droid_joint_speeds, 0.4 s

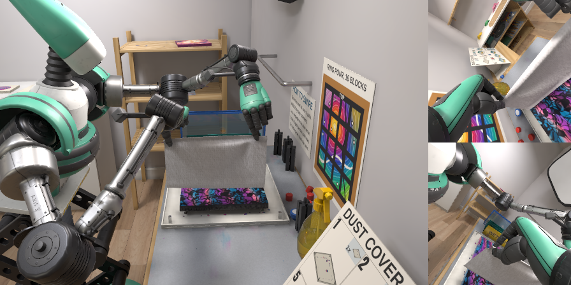R joints 52 56 -22 131 114 -67 -28, 362 -62 263, 1 44 -90, 1 90 44, 0, tips 15 30 125, 18 44 123, 6 45 63, -10 43 56, -22 42 51. L joints 95 11 -55 70 86 -82 -47, 593 -65 263, 26 -3 -97, 10 99 0, 0, tips 13 -41 125, 16 -54 126, 6 -45 62, -10 -43 56, -22 -42 51. Torso joints 177. Base. Camera 443 -943 613, 4 92 -39, 100 -5 -2

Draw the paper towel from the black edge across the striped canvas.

[-0.79, 0.50, 0.87, -0.12, 0.55, -0.30, -0.57, 1.00, 0.000, 0.000, 0.000, 0.000, 0.000, 0.000, 0.000, 0.000, 0.000, 0.000, 0.000, 0.000, 0.000, 0.000, 0.000, -0.04, -0.41, -0.01, -0.27, -0.10, 0.34, 0.10, 1.00, -0.001, -0.007, -0.002, 0.001, 0.005, -0.002, 0.000, 0.000, 0.000, 0.000, 0.000, 0.000, 0.000, 0.000, 0.000, 0.000, 0.000, 0.000, 0.000]
